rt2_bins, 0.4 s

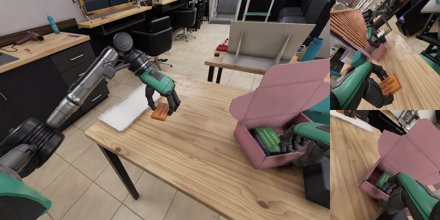R 465 -184 65, 1 0 -100, 88 48 1, 22, tips 15 29 124, 21 66 125, 4 65 125, -13 65 122, -27 67 109. L 481 192 113, 1 -1 -100, 0 100 -1, 44, tips 15 -14 124, 24 -73 125, 6 -72 125, -10 -43 56, -22 -41 51. Base. Head 22 33. Camera 159 33 436, 67 31 -67, 37 -93 -7

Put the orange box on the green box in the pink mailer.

0 128 127 126 128 128 128 224 128 130 128 128 126 128 128 127 128 128 127 128 128 127 128 128 128 128 128 128 128 179 128 128 128 128 128 128 128 128 128 128 128 128 128 128 128 128 128 128 128 128
